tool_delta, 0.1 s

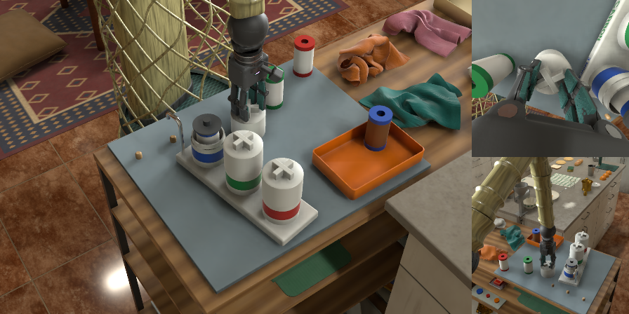R 8 1044 1121, 0 100 1, -73 0 -69, 44. Camera 1940, -2 74 67, 100 2 0

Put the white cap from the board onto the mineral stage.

R500500496500500497489
